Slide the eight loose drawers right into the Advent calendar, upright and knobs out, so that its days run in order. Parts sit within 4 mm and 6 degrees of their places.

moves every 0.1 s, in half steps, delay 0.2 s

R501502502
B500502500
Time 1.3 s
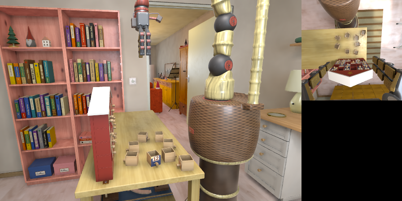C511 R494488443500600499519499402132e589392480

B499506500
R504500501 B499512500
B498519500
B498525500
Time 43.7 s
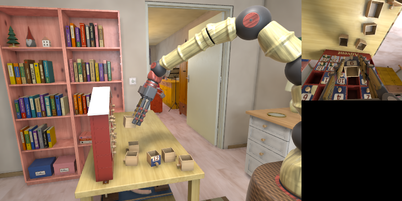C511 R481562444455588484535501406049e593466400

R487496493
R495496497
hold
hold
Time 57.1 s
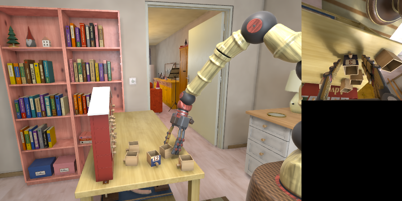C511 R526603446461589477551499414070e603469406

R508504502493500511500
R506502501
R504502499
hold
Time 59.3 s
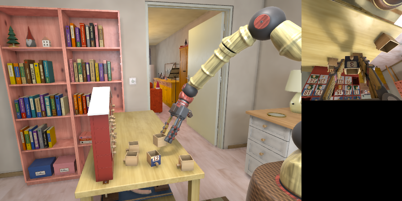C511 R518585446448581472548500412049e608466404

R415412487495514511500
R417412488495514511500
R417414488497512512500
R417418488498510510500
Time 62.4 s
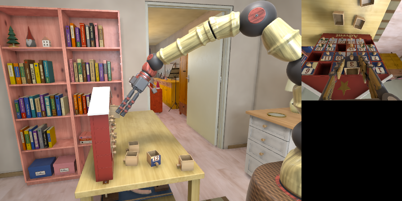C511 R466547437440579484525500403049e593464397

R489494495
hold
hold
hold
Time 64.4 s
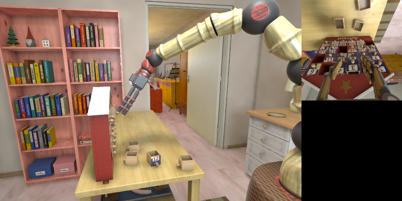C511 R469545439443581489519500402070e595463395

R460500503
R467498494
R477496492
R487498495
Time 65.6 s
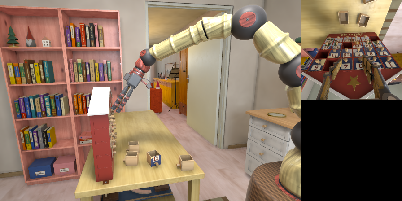C511 R462545444443582489519500402070e589466398

R562540464497544487500
R548544464497548487500
R541540469498546489500
R540534471500542492500
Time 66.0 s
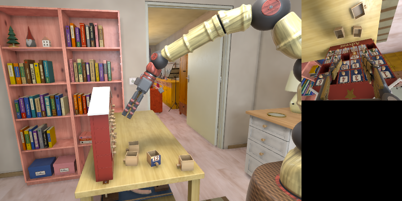C511 R477552438447585501496498400070e600460390

R540530473499540494500
R536528472501540494500
R533530473503538497500
R533530473502538499500
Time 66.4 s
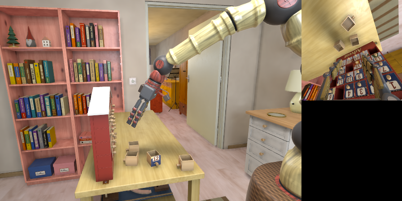C511 R485560431455588516464498407070e605458384

R535530474502538500500
R535528476504538501500
R535530476505538503500
R535530474505540503500
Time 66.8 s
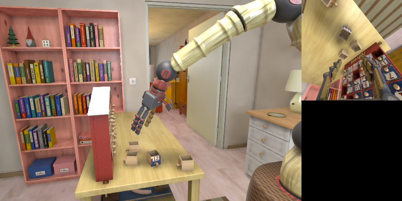C511 R492566426463588529439501421070e607457379

R538532472507540506500
R543538469508542508500
R547544466508540508500
R547550466506530508500
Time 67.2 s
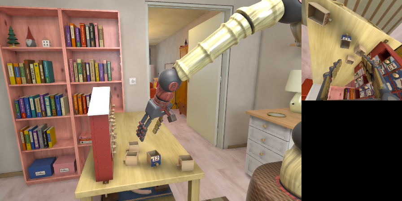C511 R499572420471586543419502441070e607459376

R543556469503518505500
R531550483
R516536496500502500500
R503522503
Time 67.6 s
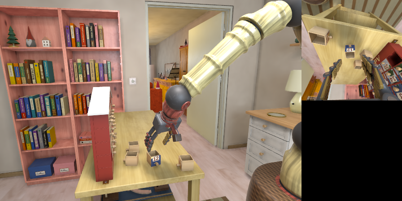C511 R509583413478582553408500461070e606463372

R501512502
hold
hold
hold
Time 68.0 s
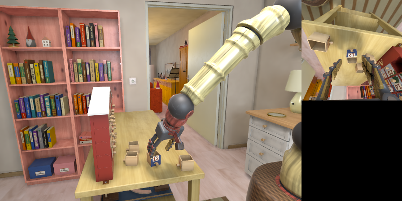C511 R510588413478582553408500462070e605464372

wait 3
R501502502
R501502504
hold
hold
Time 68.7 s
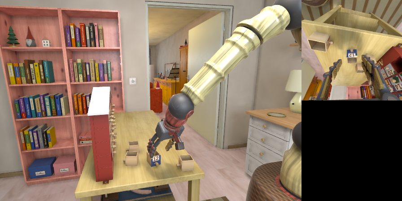C511 R510588413478582553408500462070e605464372

hold
R500508502
R499518506
R497532512
R494542517
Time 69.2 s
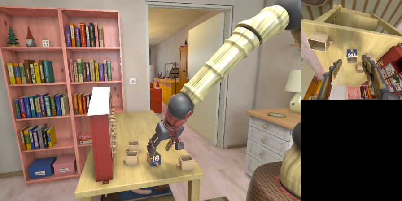C511 R510588414478582553408500462070e604464372

R493550519
R493548519500500502500
R496542516
R497532512
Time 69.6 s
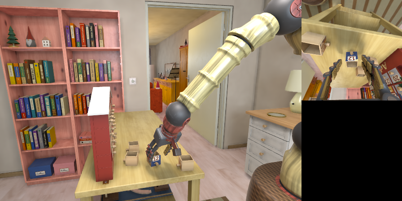C511 R508596417478582553408501462070e598468374

R498522508500500500500
R501514504
hold
R502502500
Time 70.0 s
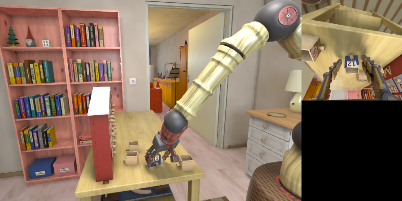C511 R507603420478582553407500462070e593472375

hold
hold
R502502500500500500472
hold
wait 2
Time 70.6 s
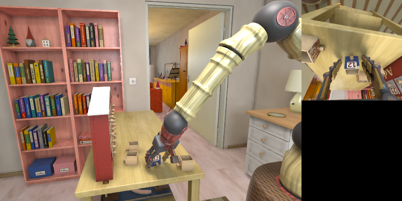C511 R507604420478582553407500462070e593472375

hold
hold
hold
hold
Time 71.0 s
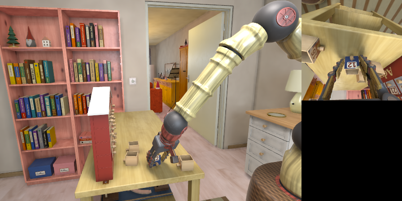C511 R507604420478582553407500462050e593472375

R502498500
R502486500
R502466500500500500504
R498436508
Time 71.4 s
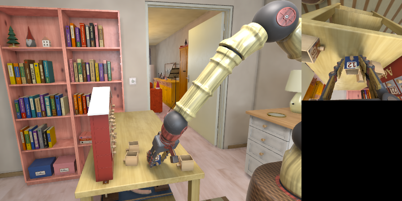C511 R507604420478582553407500462049e593472375

R493408519
R486398542500494500500
R477404562502486500500
R470422579505468503500
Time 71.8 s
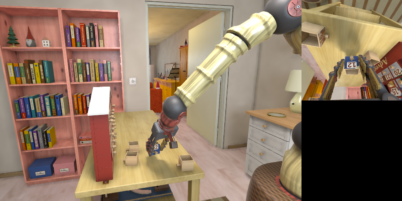C511 R506588423478582553408500461049e600466375

R467440583507452504500
R474458572507450504500
R477470558505456505500
R482480547503464505500
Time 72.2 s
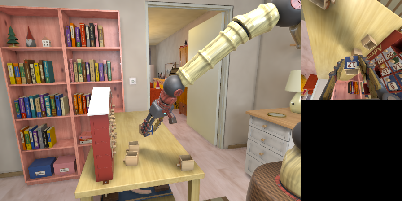C511 R500573439463580547421500438049e607461379

R486484540503472503500
R489488530503478503500
R492490525503480503500
R494492523504484501500
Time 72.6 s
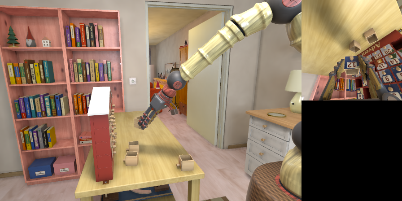C511 R496568449450578538439499421049e608457384

R495492521504486501500
R495496519502486500500
R495496519501486502500
R495496521501486502500
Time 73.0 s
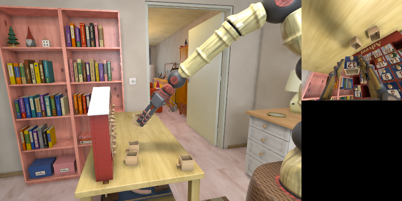C511 R494567454445577533449500414049e607456387

R495496521501484502500
R493494527501480502500
R490494533501478502500
R486496542501472504500e482518539
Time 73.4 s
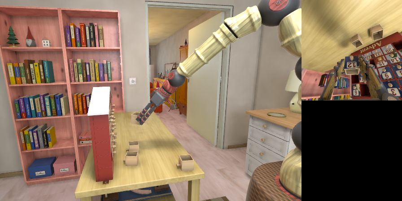C511 R492565459441576527459500409049e606457391

R479496551501464504500
R462494565502458507500
R447494572502456507500
R437496555501468506500
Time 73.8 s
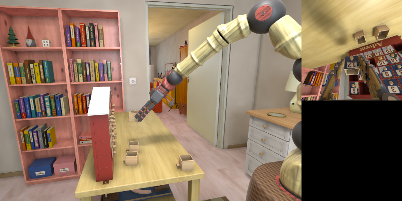C511 R487564469434574512481500402049e603462399

R438496528501484504500
R452496505
R469496492
R485498492
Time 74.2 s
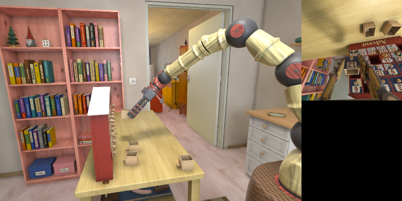C511 R474563480431572499501499400049e592471413

R495500497
hold
R500500500
hold
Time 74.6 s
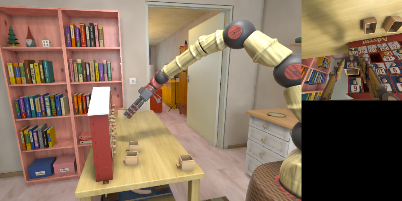C511 R470563479431572500501500400049e589472414

R502500499500498500500
hold
hold
hold
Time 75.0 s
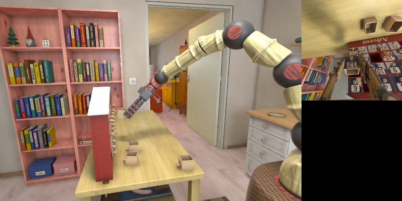C511 R470563479431572499502500400049e589473414

R503500497
hold
R503500495
R503500495
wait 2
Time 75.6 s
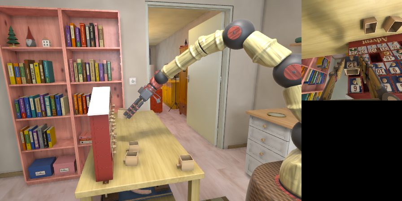C511 R470563479431572499502500400049e589473414

R493498496
R483496494500500502500
R475496492
R475496492499500504500
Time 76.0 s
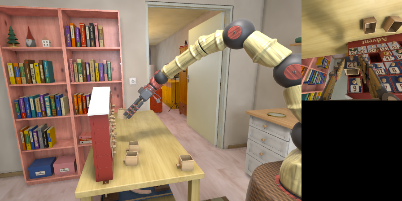C511 R470563478431572499502500400049e589473414

R481496493
R489498493
R496504491
R500508490500498500500
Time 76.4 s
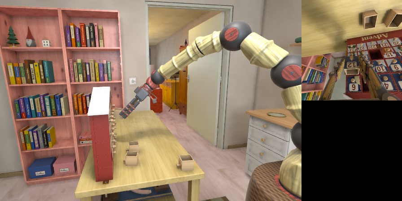C511 R464562477430571498502499400049e586474414

R498504493501494496500
R493498496500488490500
R485494501501486488500
R482492500501484486500
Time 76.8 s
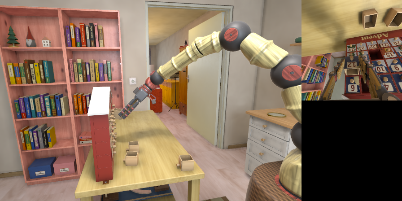C511 R463563476430571498502500400049e585474414

R478492499501486488500
R476492498500488490500
R476492496502490492500
R480494497501494494500
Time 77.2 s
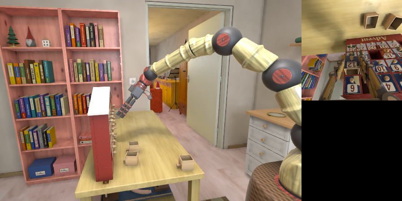C511 R459561477438578492513500401049e580479418

R488496497
R499498498
hold
hold
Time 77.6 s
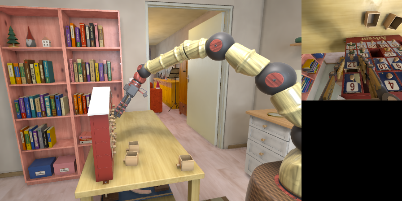C511 R454561477443581490517500401049e575483419

R502498499500498500521
hold
hold
hold
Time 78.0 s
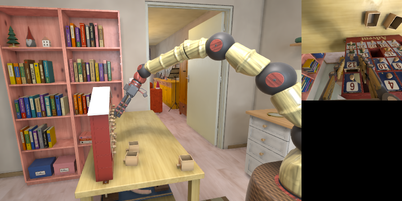C511 R454560477442581490517500402049e575483420

hold
hold
hold
hold
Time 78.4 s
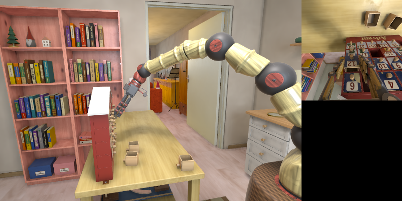C511 R454560477443581490518500402055e575483420

R505502497
R513500499
R522500501
R537498509
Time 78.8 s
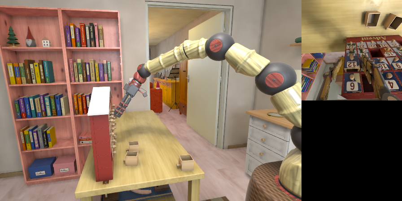C511 R455560477443581489518500402070e575483420

R543498517
R527494531
R503492540500498498500
R474496529
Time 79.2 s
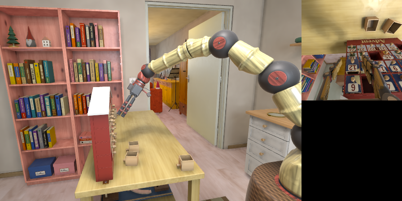C511 R461560479442581490518500402070e579480420

R458498510
R460498494
R471496493
R483496494
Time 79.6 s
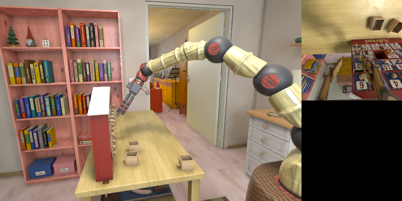C511 R457559485443582489519499402070e574486424

R491500496
R495498497
hold
hold
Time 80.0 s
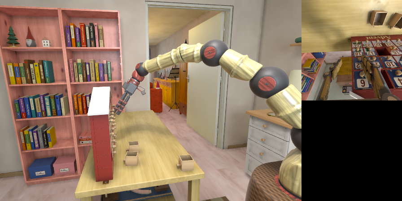C511 R452559485443582489519500402070e571488425

hold
R513498497
R530498495500504500500
R558502481497510497500
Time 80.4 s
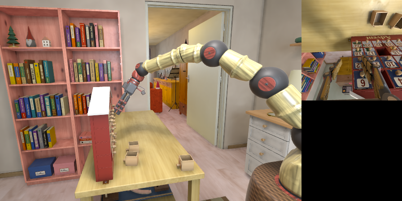C511 R452559485444582489519500402070e571489425

R579508464490518491500
R580512452481532483500
R566518448475544475500
R549520450474552473500
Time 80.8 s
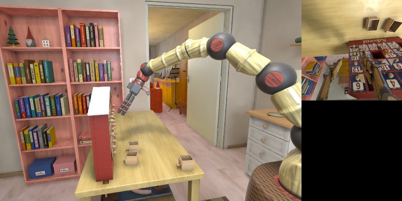C511 R462559481445583490512496401070e579480420

R540520454474556471500
R537516458476560471500
R539514460479560470500
R539514460480560472500
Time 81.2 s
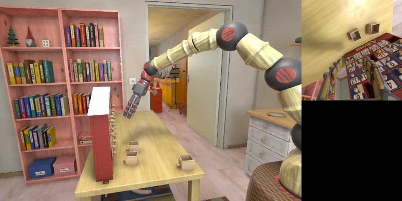C511 R473563470457590492474479406070e583474413

R539514460484560473500
R537514460488562474500
R537512460490562473500
R537514460492564473500
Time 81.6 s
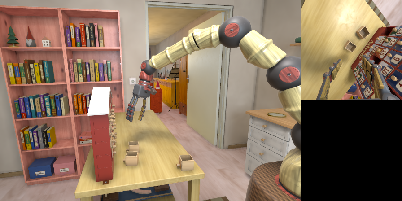C511 R481566462473596494431477431070e583471408

R537514460494564474500
R537514460496564476500
R539514460499564477500
R539514460504564476500
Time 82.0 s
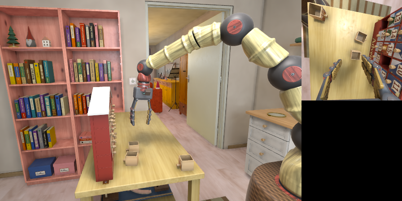C511 R489569454490599497405490472070e581470404

R537514460506564477500
R537514460508564477500
R539514460510564478500
R537512460514564477500
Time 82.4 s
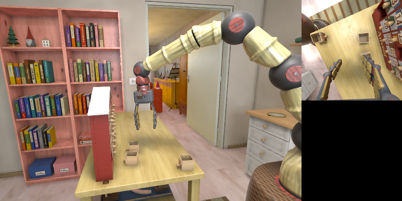C511 R496572445507600499402507519070e580470400

R537512460516562477500
R537514460517562480500
R539516460521562480500
R539514458524560479500
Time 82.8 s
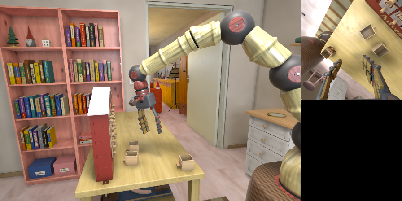C511 R504575437524597501424518563070e577471396

R542516457526558480500
R545520449528556480500
R553522443527552482500
R558528440521538489500
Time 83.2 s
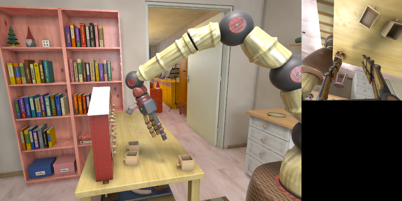C511 R512578428539592503462513592070e575472393

R554532447512522493500
R540530464
R523526483500502498500
R512518495
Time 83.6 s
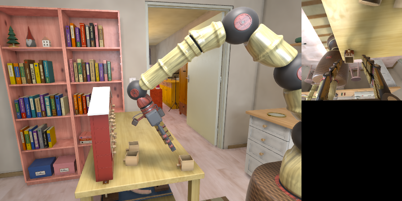C511 R523584416549587505491500600070e576471388

R507510498
hold
hold
hold
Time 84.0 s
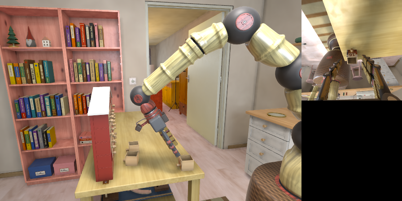C511 R526588414550586504491500600070e576471387

hold
hold
R502502500
hold
R502500500
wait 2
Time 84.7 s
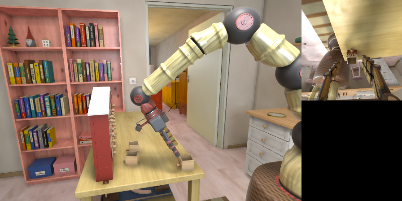C511 R526588414550586504491500600070e576471388

R504508499
R504518499
R508532500500502502500
R512542501500504502500
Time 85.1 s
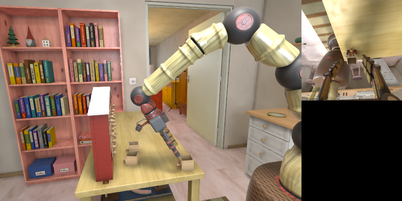C511 R526589415550586504491500600070e576471388

R516548500
R516548500
R516540500
R515530499501502502500
